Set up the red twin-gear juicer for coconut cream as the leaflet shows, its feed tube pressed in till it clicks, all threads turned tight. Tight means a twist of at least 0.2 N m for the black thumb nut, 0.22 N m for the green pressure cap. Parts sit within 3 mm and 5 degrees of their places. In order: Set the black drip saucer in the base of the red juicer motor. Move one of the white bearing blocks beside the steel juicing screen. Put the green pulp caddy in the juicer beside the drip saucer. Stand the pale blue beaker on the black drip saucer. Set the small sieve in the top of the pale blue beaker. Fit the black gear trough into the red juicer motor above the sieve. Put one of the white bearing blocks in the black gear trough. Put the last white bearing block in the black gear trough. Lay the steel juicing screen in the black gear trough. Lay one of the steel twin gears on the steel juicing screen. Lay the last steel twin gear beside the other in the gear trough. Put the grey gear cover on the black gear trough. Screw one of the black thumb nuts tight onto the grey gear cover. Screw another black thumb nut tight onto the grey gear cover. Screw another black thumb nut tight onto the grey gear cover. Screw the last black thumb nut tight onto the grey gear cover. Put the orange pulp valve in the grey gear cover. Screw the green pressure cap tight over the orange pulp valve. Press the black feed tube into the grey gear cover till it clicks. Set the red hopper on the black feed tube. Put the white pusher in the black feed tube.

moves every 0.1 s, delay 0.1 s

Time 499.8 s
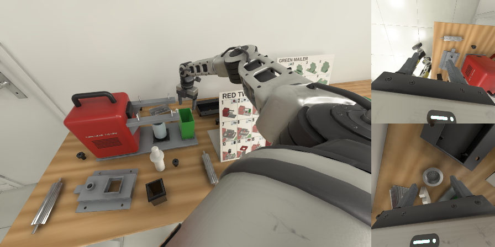C545 R502612397500600500584500446082e541533342 L388540241500600500497500600070e392504171 E458545

hold
hold
R500508501500501500500
R500516501
R500522500
R500522500
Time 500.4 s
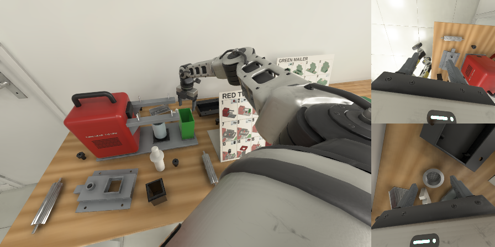C545 R502618398500600500583500445082e539536342 L388540241500600500497500600070e392504171 E458545

R500515500
R500507500
R499502500500500501500
hold
hold
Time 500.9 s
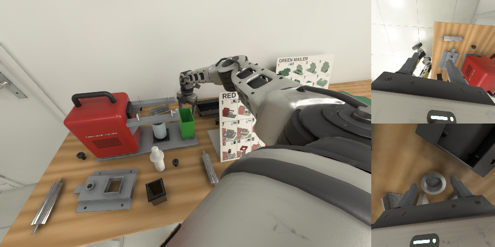C545 R502622398499600500583500445082e538539342 L388540241500600500497500600070e392504171 E458545

R501500500500500500460
R500500500500500500460
R500500500500500500460
R500500500500500500490
R500500500500500500490
